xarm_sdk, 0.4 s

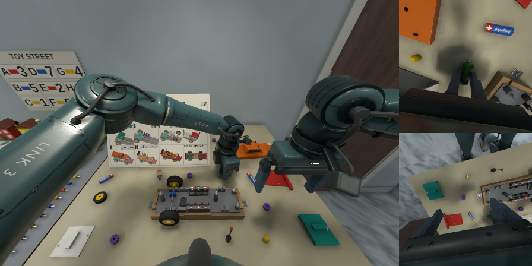R 301 -198 162, 1 0 -100, 0 100 0, 110. L 450 -93 19, 0 0 -100, -98 -21 0, 23. Base. Head 0 35. Camera 117 0 442, 82 0 -57, 0 -100 0
right.set_servo_cartesian([300.7, -197.9, 162.4, 179.9, 0.5, 179.9])
right.set_gripper_position(850)
left.set_servo_cartesian([449.7, -92.9, 19.5, -180.0, -0.3, -77.7])
left.set_gripper_position(176)
base.move(0.0, 0.0, 0.0)
head.move(0.1, 34.9)

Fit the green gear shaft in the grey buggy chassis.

right.set_servo_cartesian([300.8, -197.9, 162.7, 179.9, 0.5, 179.9])
left.set_servo_cartesian([449.4, -92.9, 20.0, -180.0, -0.3, -77.7])
left.set_gripper_position(0)
base.move(-0.2, -0.1, 0.0)
head.move(0.2, 35.0)
